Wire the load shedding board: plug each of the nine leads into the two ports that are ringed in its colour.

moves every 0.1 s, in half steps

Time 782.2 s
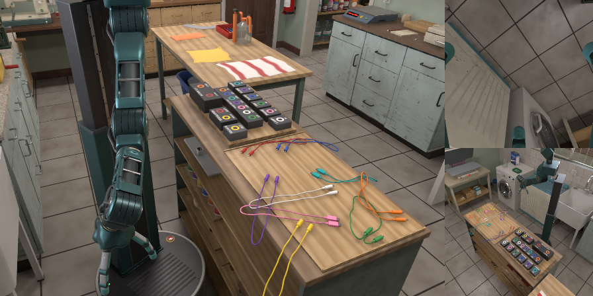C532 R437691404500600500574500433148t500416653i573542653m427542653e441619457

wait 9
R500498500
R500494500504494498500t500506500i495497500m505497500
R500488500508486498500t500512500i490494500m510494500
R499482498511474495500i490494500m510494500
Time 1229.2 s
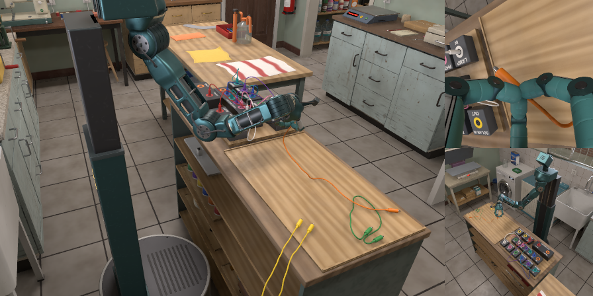C532 R567665543525584548462554425000t500494633i508505638m492505638e490655522

R496500509500498500500 B500500496
R497498507500498500500
R499498508 B500500498
R502500507500498500500
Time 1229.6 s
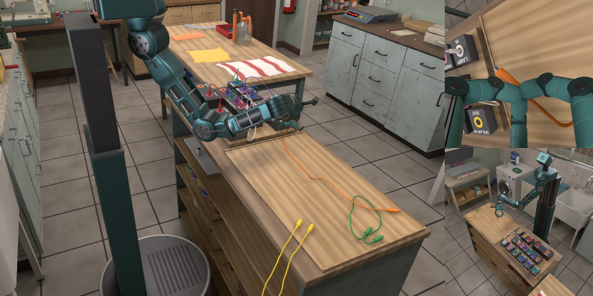C532 R566665544525584548462554425000t500494633i508505638m492505638e490655522

R500502504
R499500504
hold
hold
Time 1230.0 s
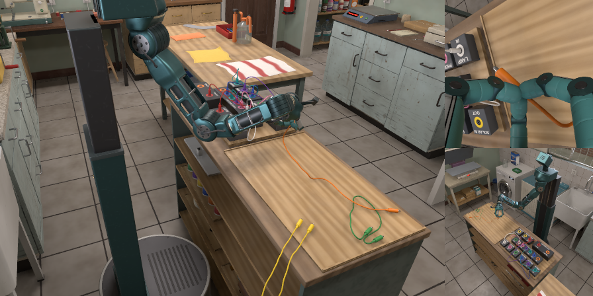C532 R566665544525584548463554425000t500494633i508505638m492505638e490656523

R499500502
hold
R500500500
hold
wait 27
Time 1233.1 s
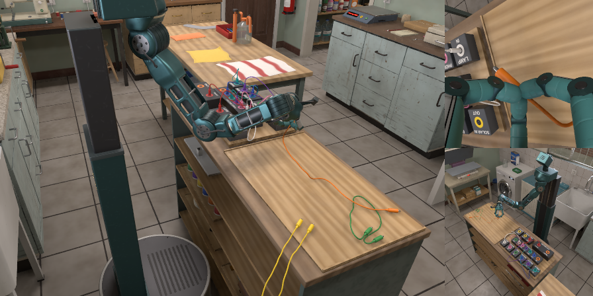C532 R566665544525584548463554425000t500494633i508505638m492505638e490656523

hold
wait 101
R500498506499498497500
R498488527497490492500
R494478554493480484500
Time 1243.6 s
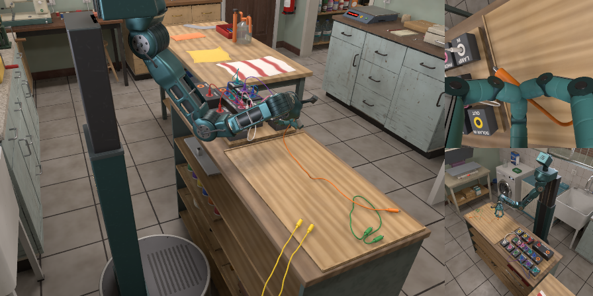C532 R566664547525584548467554423000t500494633i508505638m492505638e490656524

R493472579489472474500
R493472596485466468500
R488474603482464463500
R481478602483464461500
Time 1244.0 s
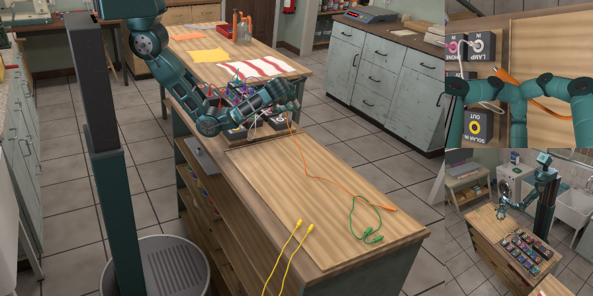C532 R564658566533582546499549413000t500494633i508505638m492505638e491656532

R476484600483464461500
R471488596484464459500
R468492593484464457500
R465494589484466459500
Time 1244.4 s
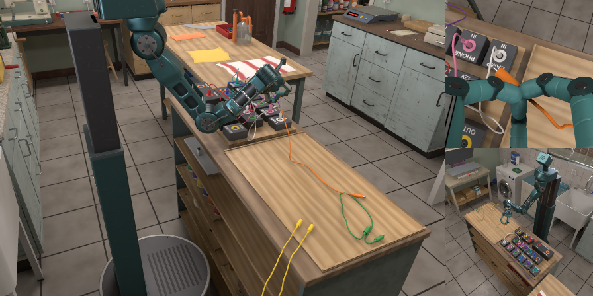C532 R559655588546576546536531412000t500494633i508505638m492505638e488659542

R463496589484468459500
R464496587484466457500
R463498584484466457500
R461498584484466457500
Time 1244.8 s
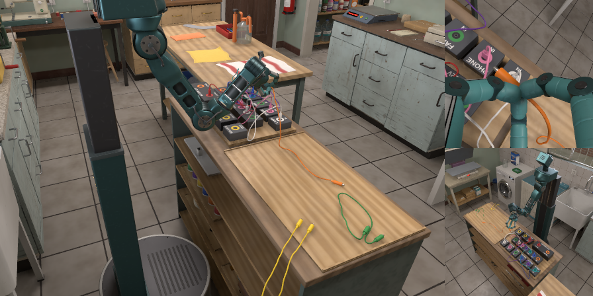C532 R551654607557565550563504422000t500494633i508505638m492505638e482661551

R462500580486466458500
R462500580486466458500
R462500580484466457500
R462502580484464457500
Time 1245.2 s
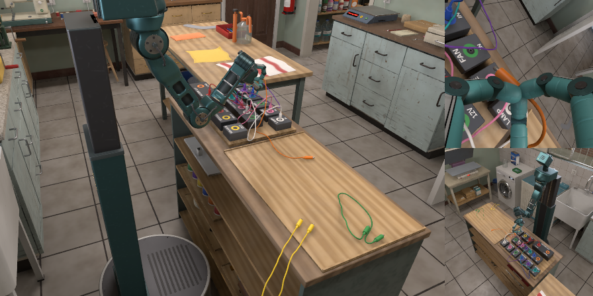C532 R543653625562552558577473442000t500494633i508505638m492505638e477662558

R461504577484464459500
R461502577484464459500
R461502579486464460500
R463502573487466463500
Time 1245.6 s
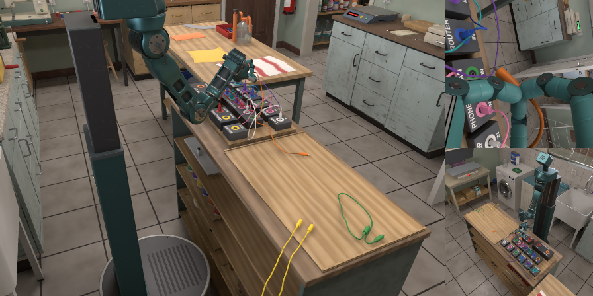C532 R534654643559541570576443468000t500494633i508505638m492505638e474662565

R478502545492478477500
R492500514497492492500
hold
hold
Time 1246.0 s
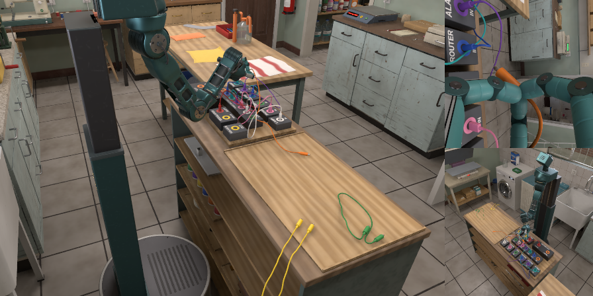C532 R531654649556537574572434478000t500494633i508505638m492505638e473661567

hold
hold
hold
hold
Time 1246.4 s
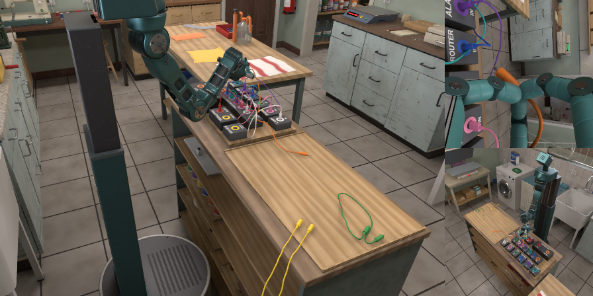C532 R531654649556537574572434478000t500494633i508505638m492505638e473661567

hold
R491502518497492492500
R481504538492484482500
R473504554488476476500
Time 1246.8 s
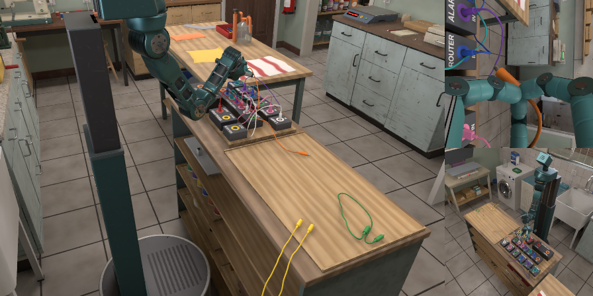C532 R529655654554536577568428486000t500494633i508505638m492505638e472661569

R465506562487470473500
R460508568486468471500
R458510569484468470500
R455512571482466469500
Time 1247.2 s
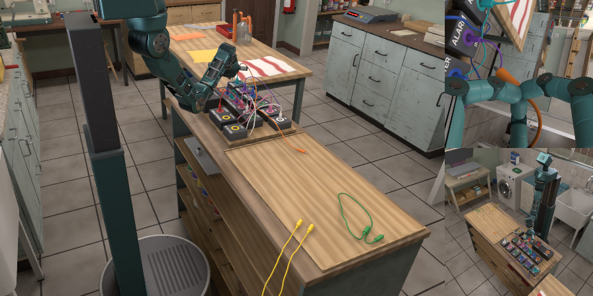C532 R520657669542534584550414510000t500494633i508505638m492505638e471658577

R453516570481466471500
R452522563481466477500
R450530556480468479500
R455538549479472483500
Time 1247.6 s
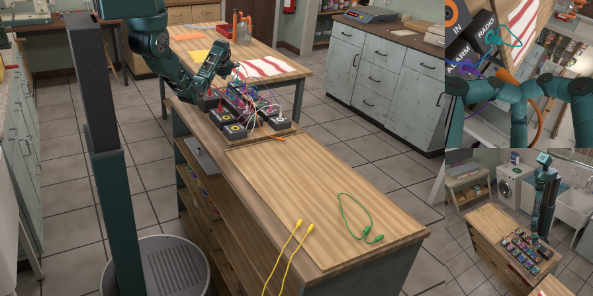C532 R509663683526541587529410534000t500494633i508505638m492505638e469653586

R461544540480476486500
R471548531481480488500
R479546522480484490500
R489536513485490494500
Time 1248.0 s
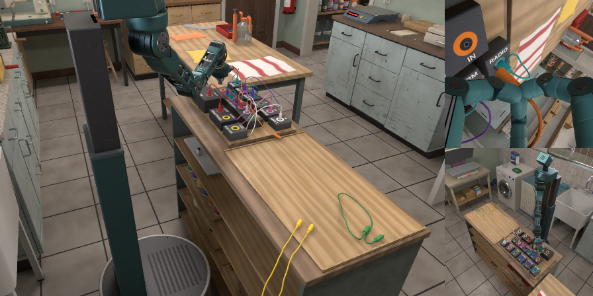C532 R502673690518552584515415550000t500494633i508505638m492505638e468648593

R496528505491494496500
R500522500493496497500
R500516500493498497500
R500508500
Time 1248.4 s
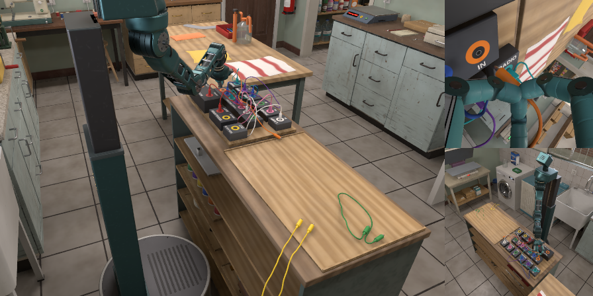C532 R502678690517556581512417555000t500494633i508505638m492505638e467647594

hold
hold
hold
hold
R493518495490500503500
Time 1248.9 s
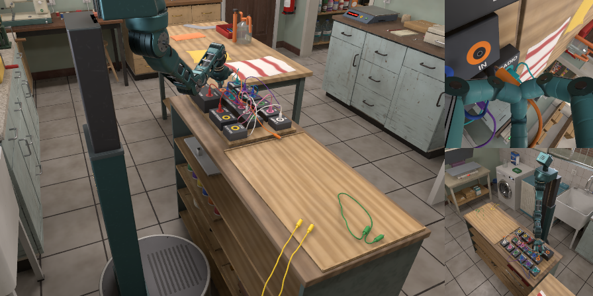C532 R502678690517557581512418555000t500494633i508505638m492505638e467647595

R488534491483500504500
R493530497488500504500
R503516503
R508506507
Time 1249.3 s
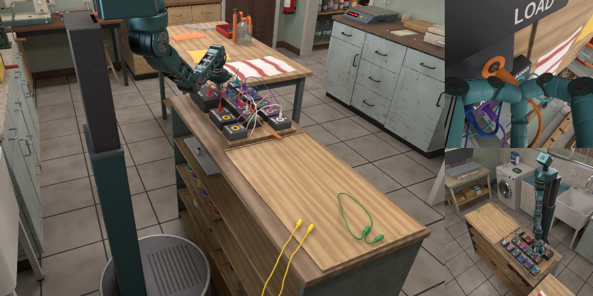C532 R501684689516563576514422561000t500494633i508505638m492505638e468645597

R510506506
R510508508
R508508507
R503506503
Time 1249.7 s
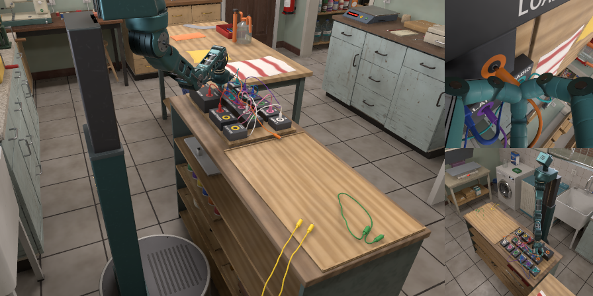C532 R503685691516563576514422561000t500494633i508505638m492505638e469643598

R500510500t500507495
R499516497
R497522497
R499526497
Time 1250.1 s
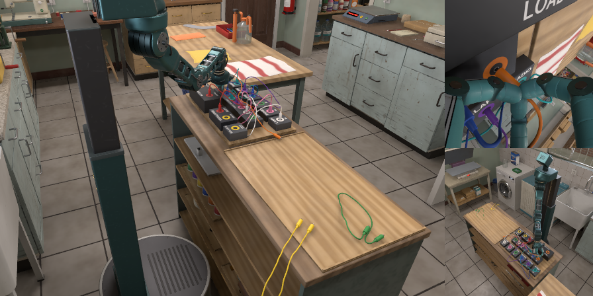C532 R503686691516562577514421560000t500494633i508505638m492505638e469643598

R499530497i480489483
R499530497
hold
Rt500507495
R500520500
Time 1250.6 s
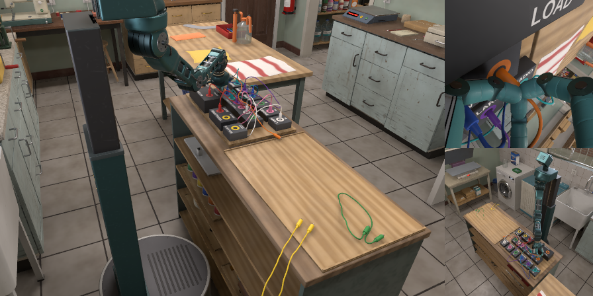C532 R502687690516561577514421560000t500494633i508505638m492505638e468644597

R500512500
R500502500
R500500500
Rm520489482
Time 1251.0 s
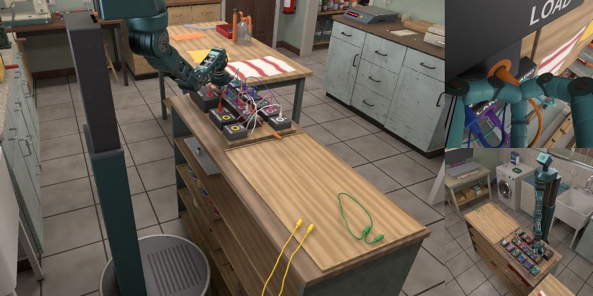C532 R502687690516563576514422561000t500494633i508505638m492505638e468644597

hold
hold
Rt500506495i482490484m517490484
R499498502t500498499i493496491m507496491
Rt500489503i505503497m495503497
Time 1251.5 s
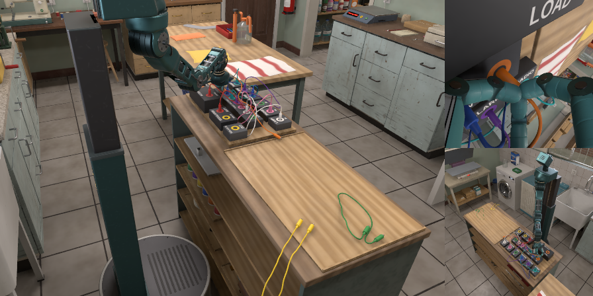C532 R502687690516563576514422561001t500493633i508505637m492505637e468644597

R502494501t500486504i509505499m491505499
R502490501t500486504i510506500m490506500
R501490498t500489503m490506501
R499488497t500496500i503502500m493504500
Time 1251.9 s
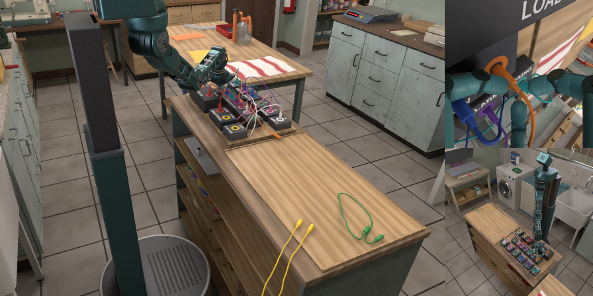C532 R502685690516563576514422561026t500478637i518510636m482511636e469643598

R500482496t500501500m495503500
R498470489
R497456481m499501501
R496444473m500500501
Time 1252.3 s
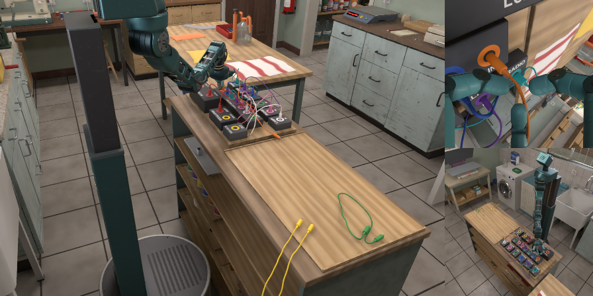C532 R502678687516563576514422561027t500480637i518510636m479512636e468645596

R495438470m501499501
R497458480
R498486493m502499500
Rm502499500
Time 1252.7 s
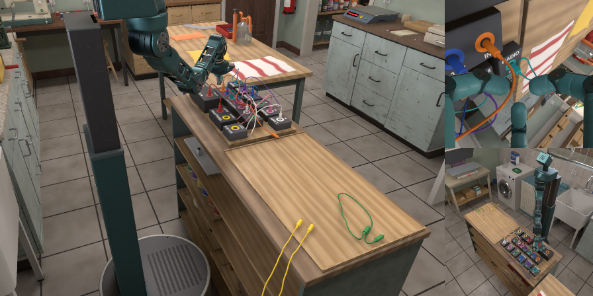C532 R501670683516563576514422561026t500480637i518510636m480512637e468646595

Rm502499500
hold
hold
R501470498510498495500t500495500i504502501m496502500
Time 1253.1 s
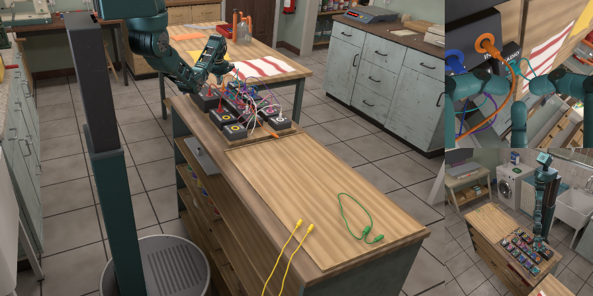C532 R501670684516562577514422561025t500480637i518510636m482511637e468646595

R502440494521496491500i504502501
R511424478528490483500i504502500
R524424460529484475500
R541448434522482470500
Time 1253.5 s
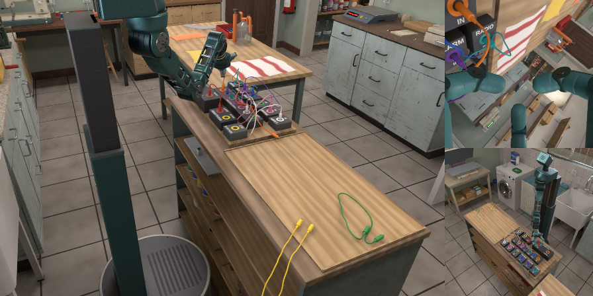C532 R505653678516543589496410544034t500475637i522513636m478513637e469651589

R552476415511482468500
R557494409503482465500
R559500409497482463500
R558500407492482460500
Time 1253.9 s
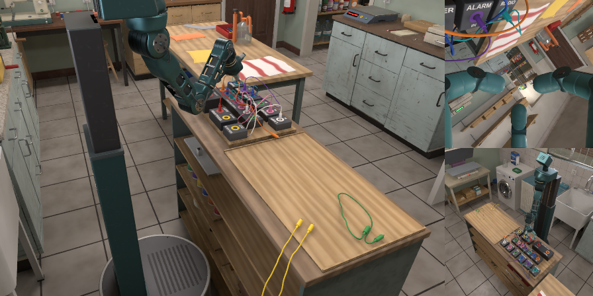C532 R517652658514538591466415541034t500475637i522513636m478513637e471658576

R558500407486480458500
R557500409480480458500
R557500409476480458500
R557498409471480459500
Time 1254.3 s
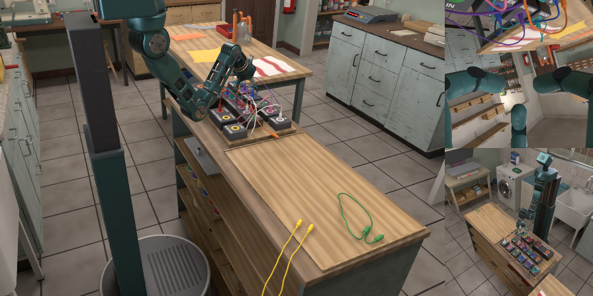C532 R528652640514546588439434544034t500475637i522513636m478513637e474661567

R557500409467482459500
R556502410463484464500
R556504412459484467500
R556508412455484472500
